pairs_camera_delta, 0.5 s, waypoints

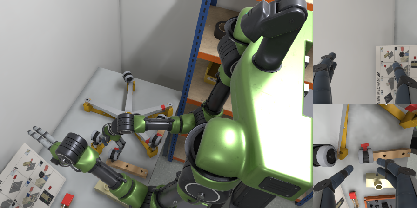R -214 206 1386, -8 65 76, 93 31 -16, 54, tips 0 -36 145, 12 35 146, -12 35 146. L -409 152 1046, -77 -17 61, 29 77 57, 126, tips 0 75 145, 12 -74 147, -12 -74 147. Base. Camera 1371, 7 -62 -78

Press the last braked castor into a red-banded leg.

R: position x=+0 y=+7 z=+8 rotation rx=-0.1 ry=-0.1 rz=+0.1 grip=-1 thumb thumb_x=+0 thumb_y=+0 thumb_z=+0 index index_x=+0 index_y=+0 index_z=+0 middle middle_x=+0 middle_y=+0 middle_z=+0 | L: position x=+1 y=+0 z=-1 | base forward=+0 left=+0 turn_left=+0.0
